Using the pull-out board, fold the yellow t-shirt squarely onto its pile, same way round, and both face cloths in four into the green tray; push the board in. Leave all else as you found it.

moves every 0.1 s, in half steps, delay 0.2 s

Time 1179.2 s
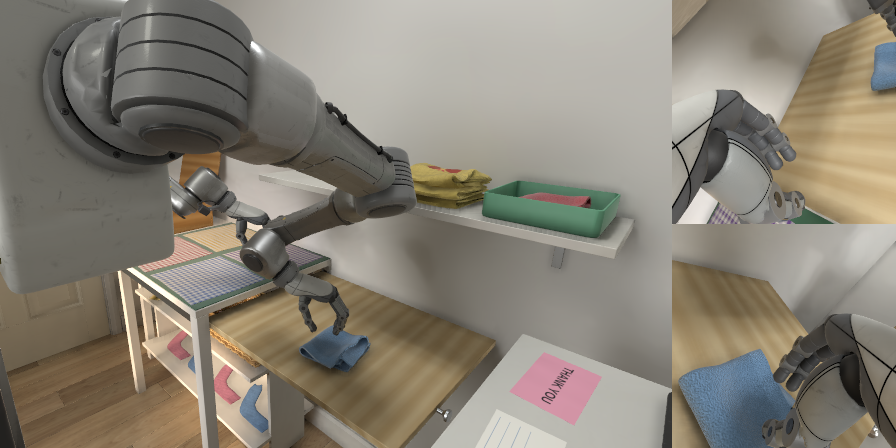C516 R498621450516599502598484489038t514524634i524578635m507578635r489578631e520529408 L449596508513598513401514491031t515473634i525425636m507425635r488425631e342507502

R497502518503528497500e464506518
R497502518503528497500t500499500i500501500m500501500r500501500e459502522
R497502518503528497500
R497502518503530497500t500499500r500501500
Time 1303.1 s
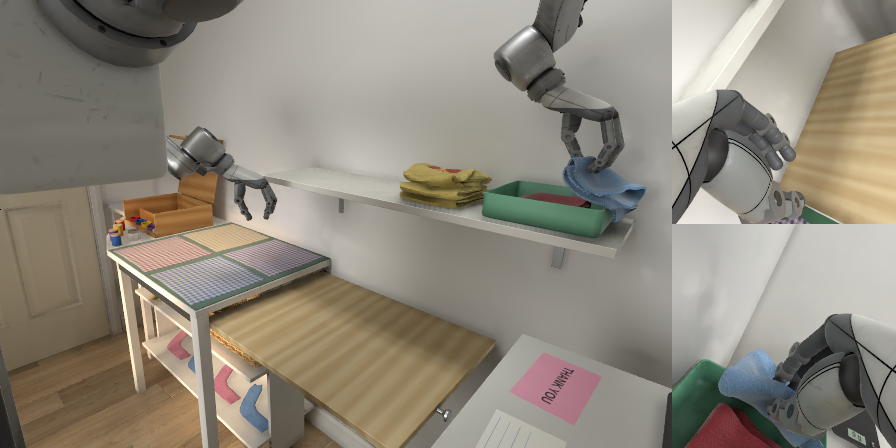C516 R617521427518598500572487432006t517543633i525565635m506566636r489561631e557447367 L449571508512598513401513490031t515473635i525426635m507426635r489425632e343480503

R474514522t501517493
R474514520498500499500t501517493
R474516520496500499500t501517493
R477514519t501517493
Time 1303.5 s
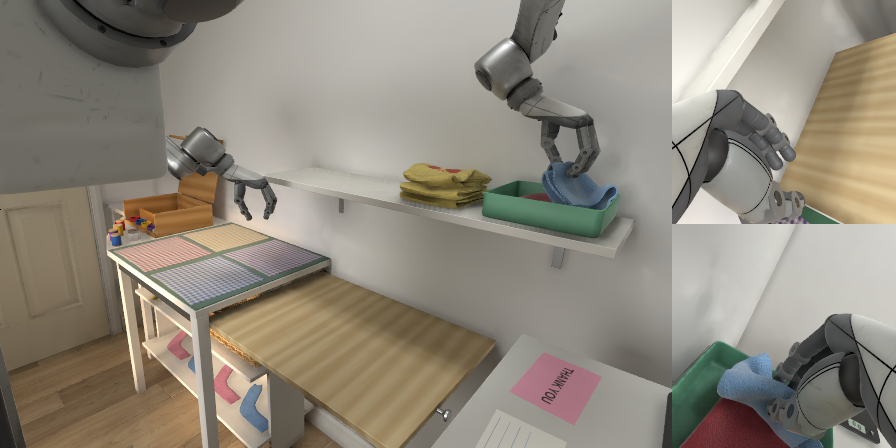C516 R611525432519598498571484431006t517543633i525565635m506566636r489561631e555449373 L449571508512598513401513490031t515473635i525426635m507426635r489425632e343480503

R477514519498500499500t501517493
R480512515t501517493
R482512512t501517493
R485512509t501517493
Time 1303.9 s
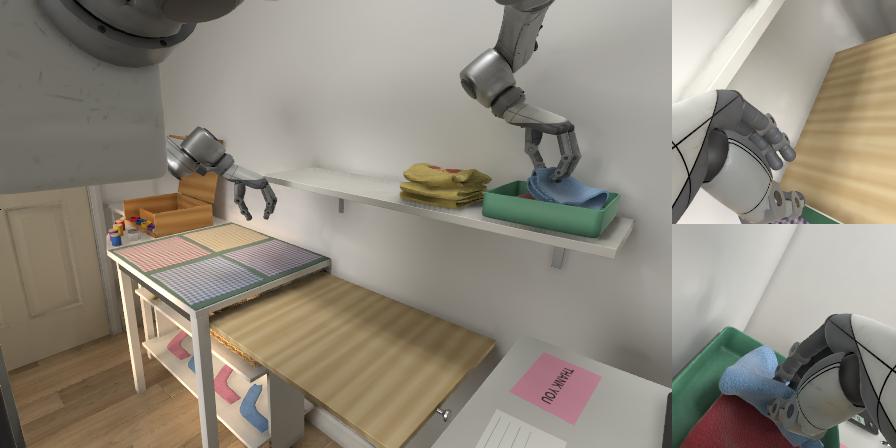C516 R606528437520598496571483432006t517543633i525565635m506566636r489561631e553451378 L449571508512598513401513490031t515473635i525426635m507426635r489425632e343480503

R488510507t501517493
R493504504t501517493
Rt501517493
R499498496t501517493
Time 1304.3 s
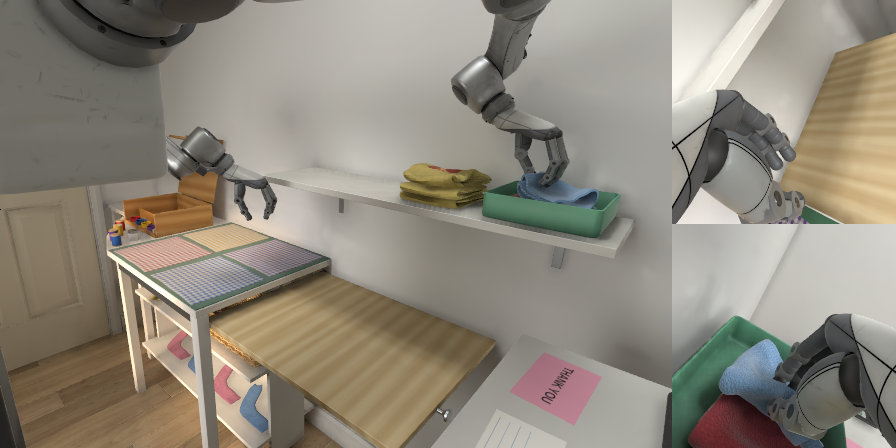C516 R604530440520598496571483432006t517543633i525565635m506566636r489561631e552453381 L449571508512598513401513490031t515473635i525426635m507426635r489425632e343480503

Rt501517493
Rt501517493
Rt501517493
Rt501517493
R499500498t501517493
R496508501t501517493
R492516506t501517493
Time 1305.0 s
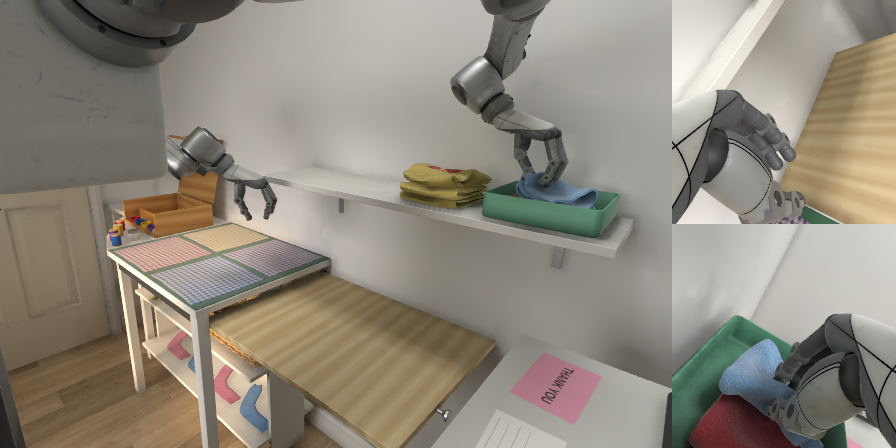C516 R604530440520598496571483432006t517543633i525565635m506566636r489561631e552453382 L449571508512598513401513490031t515473635i525426635m507426635r489425632e343480503

R490516506t501517493
R493512504t501517493
R494510500t501517493
R496510499t501517493
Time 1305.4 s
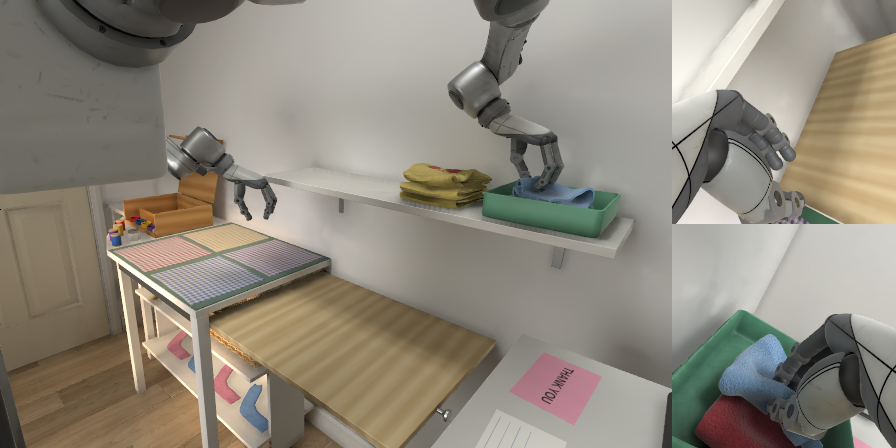C516 R603533441520598496571483432006t517543633i525565635m506566636r489561631e551455383 L449571508512598513401513490031t515473635i525426635m507426635r489425632e343480503

R497506497t501517493
Rt501517493
Rt501517493
Rt501517493
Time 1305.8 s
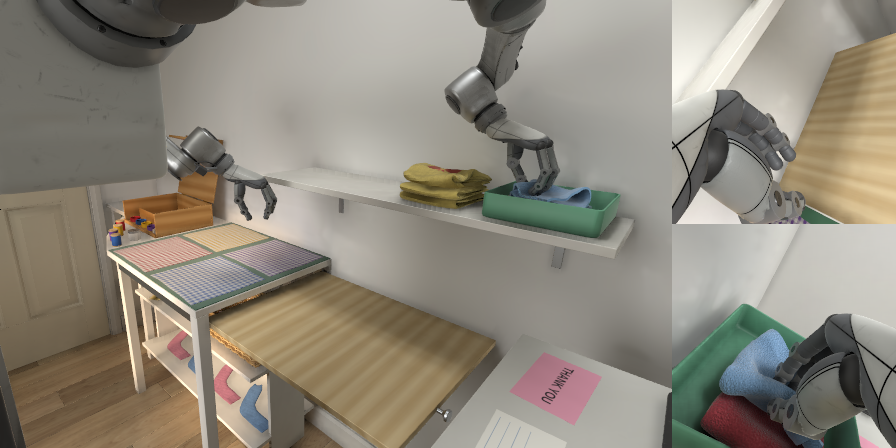C516 R602535442520598496571483432006t517543633i525565635m506566636r489561631e551456384 L449571508512598513401513490031t515473635i525426635m507426635r489425632e343480503

Rt501517493
Rt501517493
Rt501517493
Rt501517493
R500500494t501517493
Rt501517493
Rt501517493
Rt501517493
R499498498t501515494i498489496
Rt501514495i498490497
R499498498t501512496i499491497m500494498
R499498498t500505498i500495498m500497498r500502500
Rt499496500i500500499m500500499r500505500
